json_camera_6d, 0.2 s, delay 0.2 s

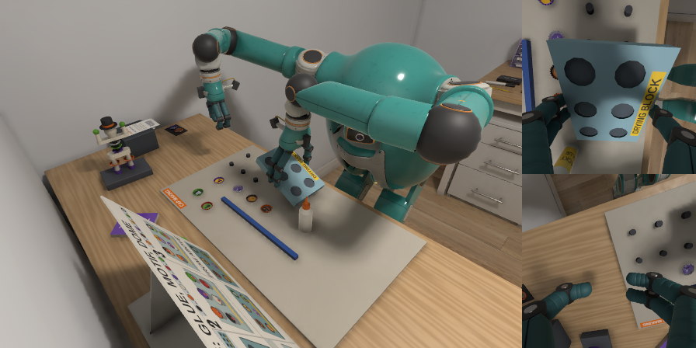R -135 -157 971, 6 80 60, 45 51 -73, 42, tips 0 -30 130, 12 29 130, -12 29 131. L 80 -10 822, -4 74 67, 75 -42 50, 106, tips 0 62 146, 12 -61 147, -12 -61 147. Base. Camera 557, -5 -81 -59
{"right": {"position": [-0.135, -0.157, 0.971], "rotation": [0.890, -0.314, 0.331, 0.452, 0.509, -0.732], "gripper": 0.042, "thumb": [0.000, -0.030, 0.130], "index": [0.012, 0.029, 0.130], "middle": [-0.012, 0.029, 0.131]}, "left": {"position": [0.080, -0.010, 0.822], "rotation": [-0.657, -0.526, 0.541, 0.753, -0.422, 0.505], "gripper": 0.106, "thumb": [0.000, 0.062, 0.146], "index": [0.012, -0.061, 0.147], "middle": [-0.012, -0.061, 0.147]}, "base": [0.000, 0.000, 0.000]}

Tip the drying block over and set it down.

{"right": {"position": [-0.135, -0.157, 0.971], "rotation": [0.890, -0.314, 0.331, 0.452, 0.510, -0.732], "gripper": 0.042, "thumb": [0.000, -0.030, 0.130], "index": [0.012, 0.029, 0.130], "middle": [-0.012, 0.028, 0.131]}, "left": {"position": [0.071, -0.030, 0.820], "rotation": [-0.615, -0.723, 0.316, 0.754, -0.422, 0.504], "gripper": 0.091, "thumb": [0.000, 0.034, 0.147], "index": [0.012, -0.037, 0.148], "middle": [-0.012, -0.036, 0.148]}, "base": [0.000, 0.000, 0.000]}
